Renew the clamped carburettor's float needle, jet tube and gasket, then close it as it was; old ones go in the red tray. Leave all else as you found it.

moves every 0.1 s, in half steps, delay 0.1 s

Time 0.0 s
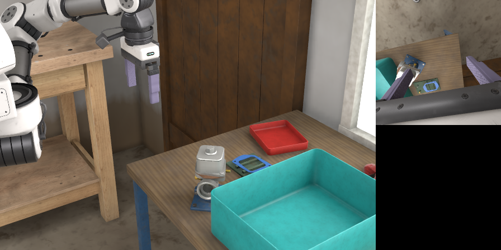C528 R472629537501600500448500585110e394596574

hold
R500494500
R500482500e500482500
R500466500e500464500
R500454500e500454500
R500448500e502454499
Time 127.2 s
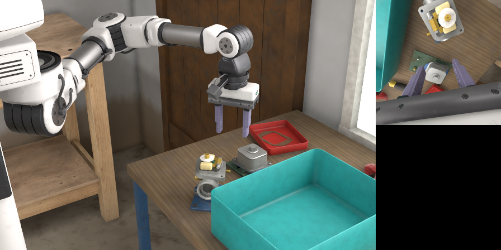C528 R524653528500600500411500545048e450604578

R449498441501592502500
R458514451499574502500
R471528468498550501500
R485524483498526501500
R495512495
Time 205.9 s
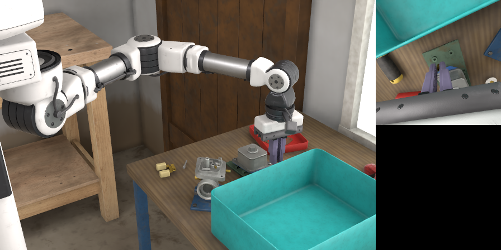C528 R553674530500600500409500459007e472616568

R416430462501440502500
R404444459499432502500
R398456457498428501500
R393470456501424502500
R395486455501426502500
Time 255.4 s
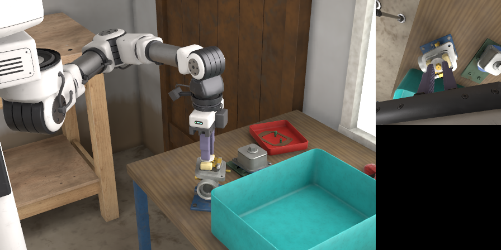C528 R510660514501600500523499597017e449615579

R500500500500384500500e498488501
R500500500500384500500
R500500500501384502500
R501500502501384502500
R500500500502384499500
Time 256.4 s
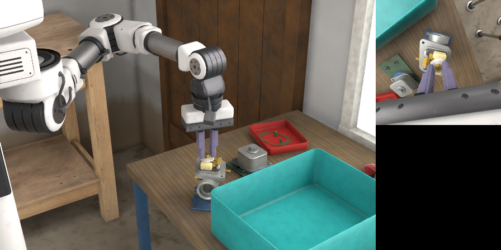C528 R510660514500600500407500464017e448605579

R500500500500384500500
R501500502500384500500e494484500
R500500500500384500500
R500500500500384500500
R500500500502384499500
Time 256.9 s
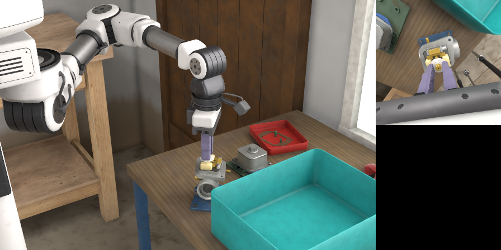C528 R510660514500600499489499401017e447599578

R500500500502384501500
R500500500500384500500
R500500500500384500500e494472493
R500498500502384499500
R500500500502388499500e498476492
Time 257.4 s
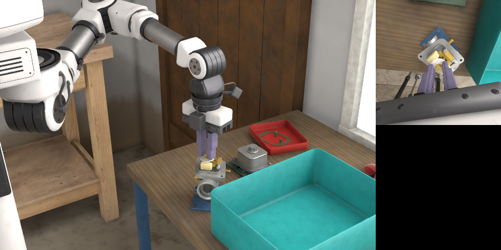C528 R510660514500600499583500445017e446590576

R500500500500424500500e499496498
R500500500500468500500
hold
hold
R500500500500502500491
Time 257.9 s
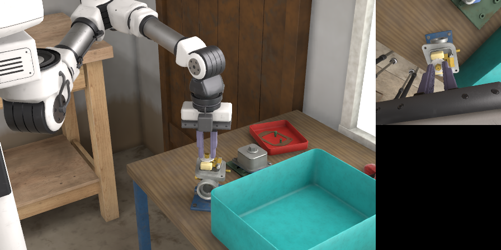C528 R510660514501600500599499487017e445587575

hold
hold
hold
R500500500500502500500
R500500500500538500500
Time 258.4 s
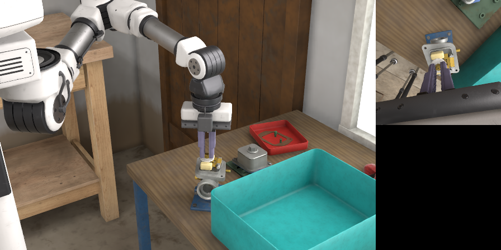C528 R510660514501600500599499486010e445588575

R500500500498586501500
R500500500498610501500e505540511
R500500500500616500500
R500500500500616500500
R500500500498616501500
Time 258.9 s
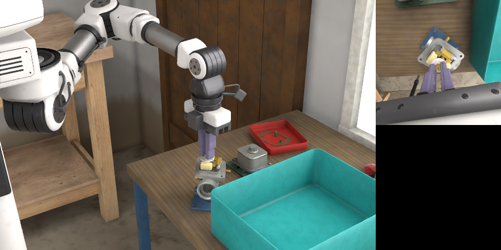C528 R510660514500600500555500417010e446594577

R500500500498616501500
R500500500498616501500
R500500500498616499500
R500500500498616499500
R500500500498616501500e505530503
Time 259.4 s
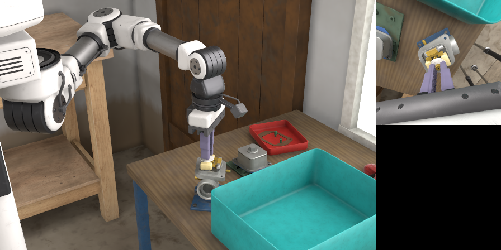C528 R510660514500600500452500412010e447601578

R500500500500616500500
R500500500498616501500
R500500500498616501500
R500500500498616501500
R500500500500616500500
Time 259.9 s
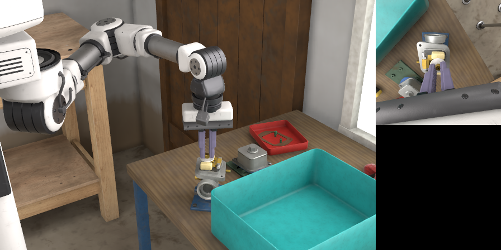C528 R510660514500600500400500502010e448608579

R502500499500616500500
R501500498498616501500
R501500498498616501500
R501500498498616501500
R501500498498616499500
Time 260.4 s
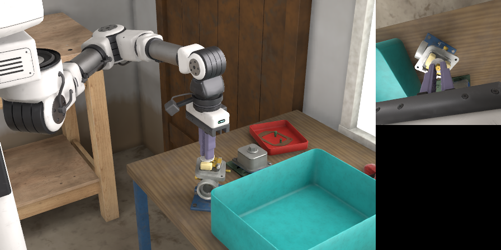C528 R510660514500600501456499590010e449612579

R501500498498616499500e502524499
R501500498498616501500
R501500498498614501500
R501500498499578498500
R501500498499530498500
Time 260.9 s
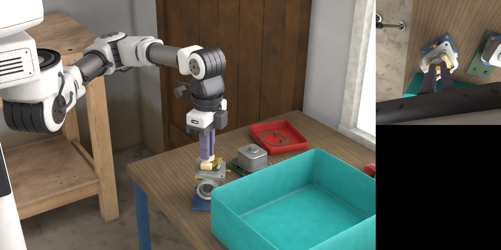C528 R510660514500600500556500583010e450617579

hold
hold
R501500498498500501507
hold
hold
hold
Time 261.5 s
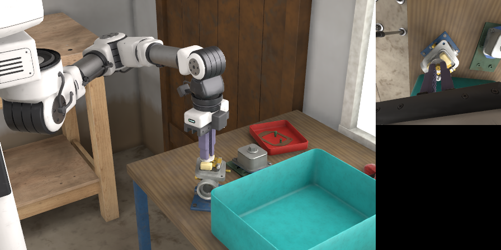C528 R510660514500600500561500579010e450618579

hold
hold
R500500500500482500500
R500500500502436499500
R500500500502400499500
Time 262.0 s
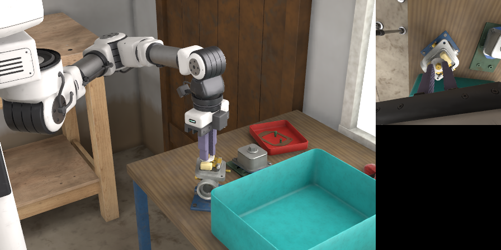C528 R510660514500600500557500582017e450618579

R498500501500386500500e496488501
R499500502500384500500
R500500500500384500500
R500500500500384500500e498490501
R500500500502384501500
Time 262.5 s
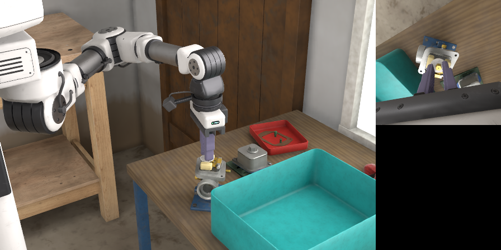C528 R510660514501600500459500591017e449613579

R500500500502384501500
R500500500500384500500
R501500502500384500500
R500500500500384500500
R500500500502384499500e498482499
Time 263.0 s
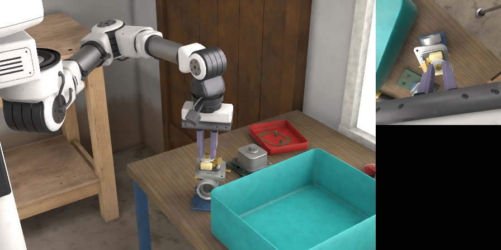C528 R510660514499600500400499506017e449609579

R498500501502384499500
R500500500500384500500
R500500500500384500500
R500500500502384499500e496480499
R500498500502384499500
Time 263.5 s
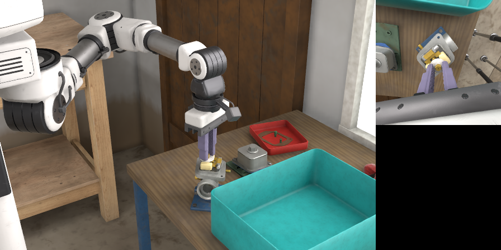C528 R510660514499600500448499414017e448603578

R500500500500384500500
R498500501500384500500
R500500500500384500500
R500500500502384501500
R500500500502384501500e500472492
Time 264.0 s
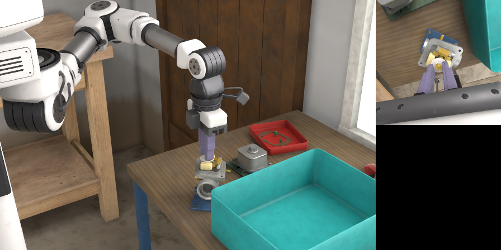C528 R510660514500600499552499415017e446596577

R500500500500384500500
R501500502500402500500
R500498500500446500500
hold
R500500500500498500500
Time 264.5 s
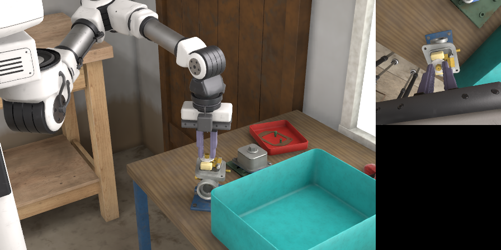C528 R510660514500600499599500486017e445589576

hold
hold
R500500500500502500483
hold
R500500500500500500500
hold
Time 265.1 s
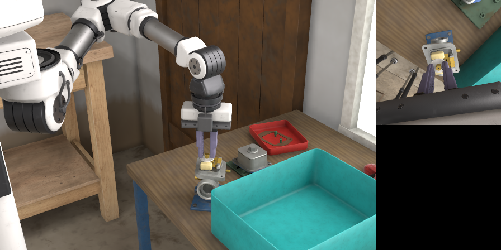C528 R510660514500600499599500487017e445589576

hold
hold
R500500500500518500500
R500500500500560500500
R500500500500596500500
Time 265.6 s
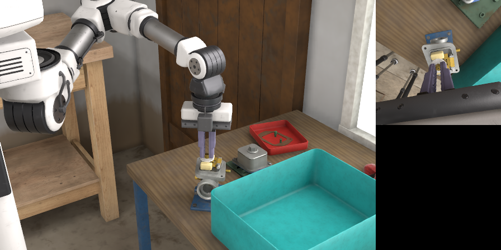C528 R510660514500600499598500482010e445589576

R500500500500610500500
R500500500498612501500e504538509
R500500500498612501500
R500500500498612501500
R500500500498612501500
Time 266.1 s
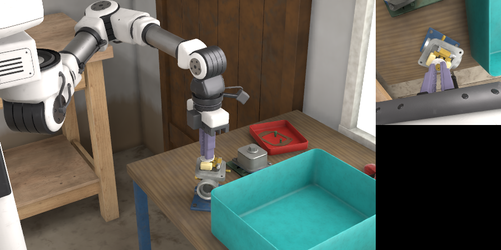C528 R510660514499600500540500408010e447597578

R500500500498612501500
R500500500498612499500
R500500500498612499500
R500500500498612501500
R500500500498612501500
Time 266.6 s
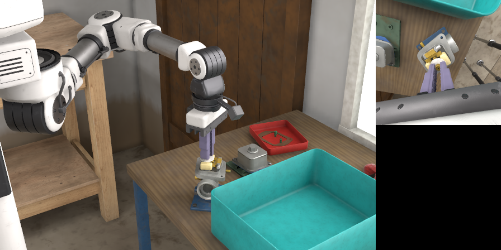C528 R510660514500600500440500420010e448604578

R500500500498612501500
R500500500498612501500
R500500500498612501500
R500500500500602500500
R500500500500574500500
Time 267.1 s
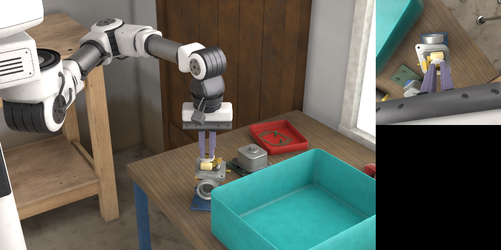C528 R510660514500600500401500513010e449609579

R500500500500548500500
R500500500500484500500
hold
hold
hold
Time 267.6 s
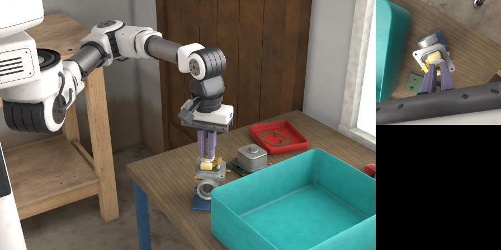C528 R510660514500600501406500535010e449610579

hold
R500500500500518500500
R500500500500538500500
R500500500500548500500
R500500500500546500500
